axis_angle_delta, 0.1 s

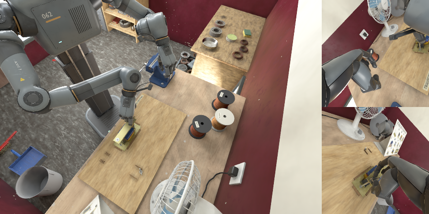R 529 -49 108, -1 -7 -100, 56 -83 5, 1, tips 16 33 107, 25 56 109, 6 45 63, -14 43 56. L 506 208 230, 0 0 -100, -97 26 0, 9, tips 17 -28 108, 26 -65 109, 6 -43 74, -13 -40 67. Camera 840 -206 790, -32 40 -86, 72 69 5

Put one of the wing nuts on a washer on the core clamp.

right position: 0.0 0.0 -0.2; rotation: -0.25 0.96 -0.11 0.1; gripper: 0.5; thumb: 0.0 -0.2 0.0; index: 0.0 0.2 0.0; middle: 0.0 0.0 0.0; ring: 0.0 0.0 0.0
left position: 0.0 0.0 0.0; thumb: 0.0 0.0 0.0; index: -0.1 0.1 0.0; middle: 0.0 0.0 0.0; ring: 0.0 0.0 -0.1
